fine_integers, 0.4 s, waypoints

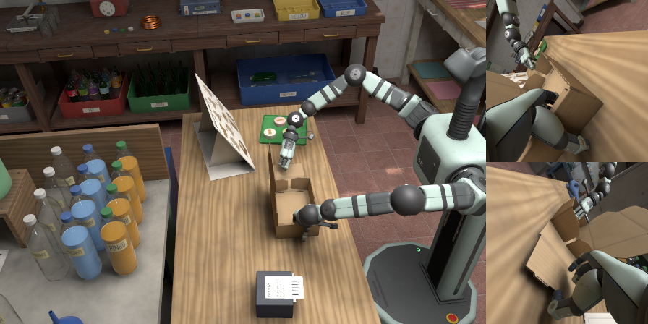R 591 -235 837, 25 10 -96, 28 94 17, 26, tips 14 13 91, 13 66 91, 5 37 62, -8 34 55. L 584 100 836, 12 3 -99, 4 100 3, 61, tips 12 0 104, 17 -71 104, 3 -76 105, -11 -70 102. Base. Camera 831 1120 2069, -4 -75 -65, -99 9 -5
59125,-23518,83733,4396,28622,2054,2606,1434,1263,9130,1330,6581,9093,478,3676,6211,-833,3395,5537,58434,9960,83575,594,30238,486,6050,1238,-41,10449,1721,-7094,10428,336,-7609,10528,-1053,-6969,10229,0,0,0

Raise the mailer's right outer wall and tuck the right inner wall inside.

59139,-21885,85549,4286,28658,2210,1979,1862,1903,8790,1282,6525,9054,478,3602,6210,-832,3392,5470,58354,10099,81875,530,30285,982,5971,1246,-183,10479,1751,-7197,10587,332,-7656,10539,-1058,-7021,10227,11,1,-1
